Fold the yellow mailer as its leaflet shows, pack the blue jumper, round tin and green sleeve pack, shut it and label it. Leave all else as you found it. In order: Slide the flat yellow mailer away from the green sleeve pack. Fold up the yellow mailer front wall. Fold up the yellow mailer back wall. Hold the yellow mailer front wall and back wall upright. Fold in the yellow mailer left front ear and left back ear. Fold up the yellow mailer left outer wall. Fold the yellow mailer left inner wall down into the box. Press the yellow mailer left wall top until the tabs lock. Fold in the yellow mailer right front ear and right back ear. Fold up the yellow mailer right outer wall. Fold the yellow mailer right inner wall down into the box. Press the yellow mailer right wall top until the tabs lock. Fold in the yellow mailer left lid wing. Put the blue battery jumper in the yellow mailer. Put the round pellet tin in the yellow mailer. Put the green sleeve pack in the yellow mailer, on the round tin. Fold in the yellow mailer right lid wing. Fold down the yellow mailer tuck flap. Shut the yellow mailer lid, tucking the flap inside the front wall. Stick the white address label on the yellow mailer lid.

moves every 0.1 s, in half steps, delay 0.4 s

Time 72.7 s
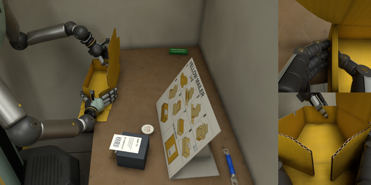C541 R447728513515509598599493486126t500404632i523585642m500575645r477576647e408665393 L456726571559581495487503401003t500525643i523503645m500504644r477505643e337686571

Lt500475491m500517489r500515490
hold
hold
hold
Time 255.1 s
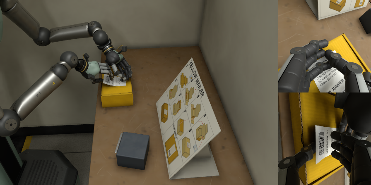C541 R456708518556573538577436509026t500477645i523521646m500521646r477521646e376682419 L480713522553565445450472418000t500509645i523498646m500494648r477511638e370679569

R490500497500500507500
R489500498500500507500
R487500500499500506500
R488500497499500506500
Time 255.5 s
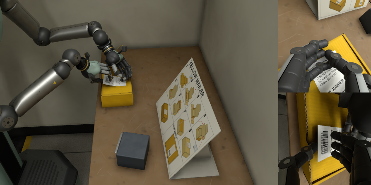C541 R454709518549578538582444511026t500477645i523521646m500521646r477521646e371684426 L480713522553565445450472418000t500509645i523498646m500494648r477511638e370679569

Rt500499500
hold
hold
hold
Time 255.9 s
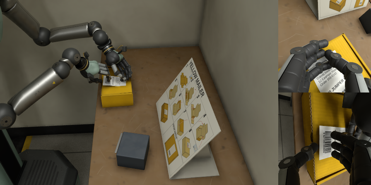C541 R452709518545581538584448511025t500478645i523521646m500521646r477521646e368684429 L480713522553565445450472418000t500509645i523498646m500494648r477511638e370679569

hold
hold
R502500499
hold
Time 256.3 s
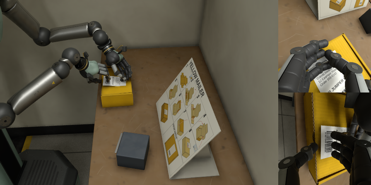C541 R451709517544581538585449511026t500477645i523521646m500521646r477521646e367685430 L480713522553565445450472418000t500509645i523498646m500494648r477511638e370679569

hold
hold
R487474490t500496500i500504500m500504500r500504500 L492494496
R475454481500498497500t500493500i500507500m500507500r500507500 L492472493
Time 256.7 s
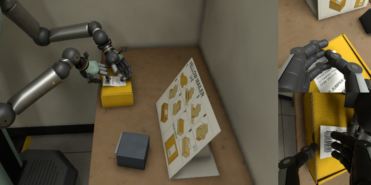C541 R452709517544581538585449511026t500477645i523521646m500521646r477521646e367684430 L480713522553565445450472418000t500509645i523498646m500494648r477511638e370679569

R475458464498490491500 L495470474500504500500
R478474449498480484500 L493486455500508500500
R485484438497476480500e455512471 L495510464
R489488433497474477500e452510476 L496526485500502500500
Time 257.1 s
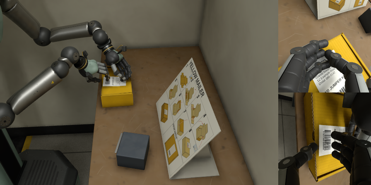C541 R450706516544581538585448511030t500476645i523523647m500523646r477523646e366685430 L480712522552566445450472418000t500509645i523498646m500494648r477505642e370679569

R489490436497472477500e447508493 L496522498
R487492434497470477500e448506502 L496510501
R491492432497472477500 L493494498
R489492430497472477500 L494480505
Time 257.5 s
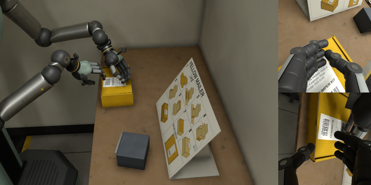C541 R447700505548576544575438524040t500471645i523528647m500528646r477527646e357688426 L479711515550566444447472420000t500509645i523498646m500494648r477499646e372680567

R489492430499472478500 L494480545
R489492436498474481500 L491494580
R491494462499484488500 L492514559
R494498489499494496500 L497526520
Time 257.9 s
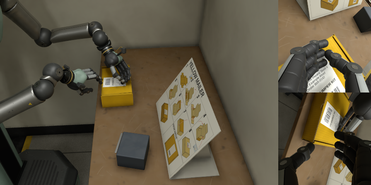C541 R445698490551567553556427539040t500470645i523528647m500528647r477528646e346689424 L479710515550565443447472420000t500509645i523498646m500494648r477499645e372680567

R499500498 L500520500
L496510495
L494494495
L486480495
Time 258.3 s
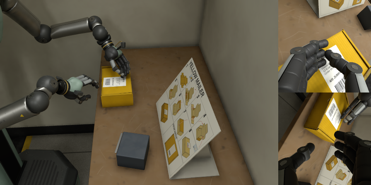C541 R443696480550562560540421547040t500470645i523528647m500528646r477528646e345689415 L478711527550565443447472420000t500509645i523498646m500494648r477499645e370677573

L455480494
L423494491
L440514493500500500500
L479526496
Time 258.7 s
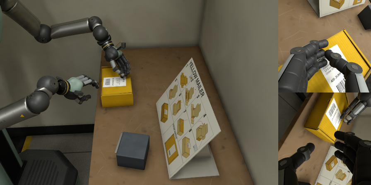C541 R443697480550562560540422547040t500470645i523528647m500528646r477528646e345689415 L478710528550566443447472420000t500509645i523498646m500494648r477499645e370677573

L500522497
L500510497
L496492495m500504498
L496478488
